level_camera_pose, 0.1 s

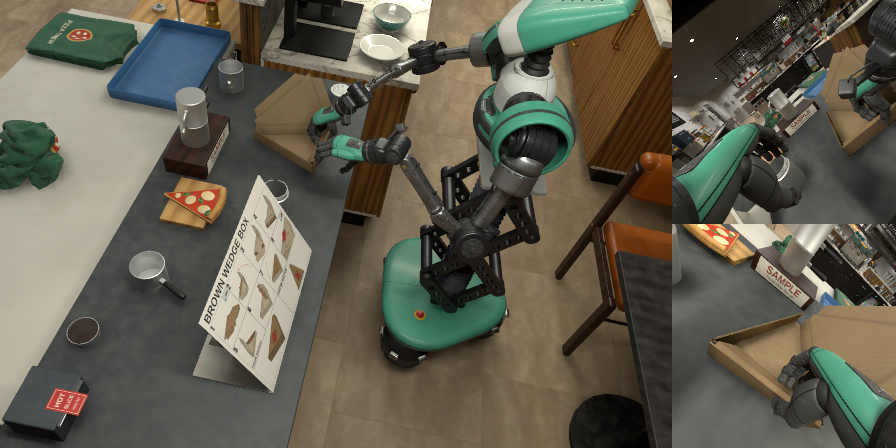R 77 1172 1310, 6 100 -2, -97 6 22, 21, tips 15 30 124, 21 67 124, 5 66 124, -12 64 120, -27 67 109. L 97 1026 1065, -33 93 16, 84 37 -41, 52, tips 15 -13 124, 21 -80 125, 4 -80 126, -12 -81 122, -27 -83 109. Base. Camera 2096, 8 77 63, 99 -10 0
R519793577506600498403506522021t500500500i500500500m500500500r500500500l500500500 L524756516467593516584537459052t500500500i500500500m500500500r500500500l500500500 B500500500

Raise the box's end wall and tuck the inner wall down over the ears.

R521788577496600500404496527029t500494501i500503501m499502501r500503501l500502500 L524757516467593516584537459052i500501500r500499500
